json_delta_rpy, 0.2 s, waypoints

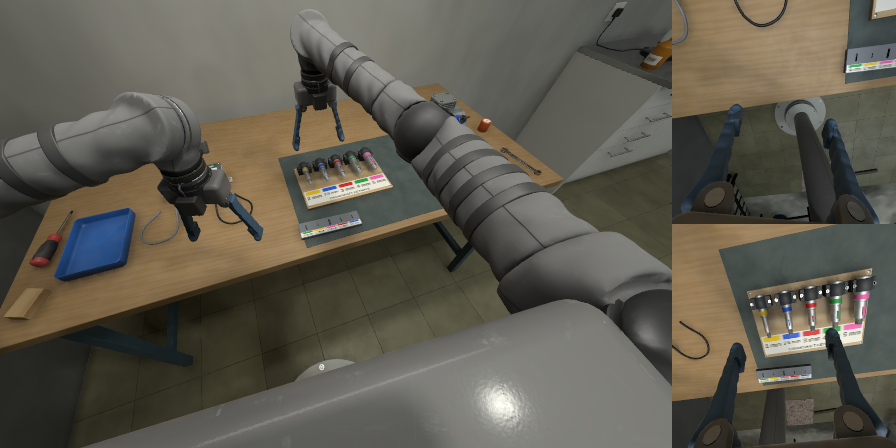R 709 -131 167, 0 0 -100, 7 -100 0, 124. L 440 135 161, 0 0 -100, -25 -97 0, 124. Camera 91 -19 596, 58 -15 -80, -26 -97 0

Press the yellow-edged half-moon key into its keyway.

{"done": true}
